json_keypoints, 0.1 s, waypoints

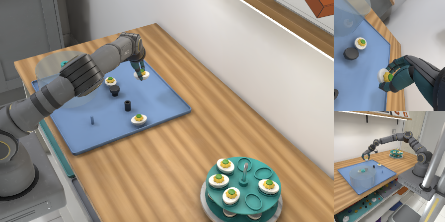R 584 251 107, 19 -9 -98, 46 89 0, 33, tips 13 16 105, 20 61 105, 5 62 106. Base. Camera 15 -928 1021, 38 67 -64, 87 -49 0
{"arm": {"points": [561.7, 262.4, 224.0, 572.1, 227.9, 106.6, 596.5, 274.4, 106.8], "thumb": [12.7, 16.4, 104.9], "index": [20.3, 61.3, 105.2], "middle": [5.0, 61.9, 105.5]}, "base": [0.0, 0.0, 0.000]}

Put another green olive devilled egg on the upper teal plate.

{"arm": {"points": [576.1, 189.4, 239.0, 576.7, 153.5, 121.7, 611.4, 189.8, 121.5], "thumb": [12.6, 18.1, 104.7], "index": [20.2, 60.8, 105.1], "middle": [5.0, 61.1, 104.8]}, "base": [0.0, 1.1, 0.000]}
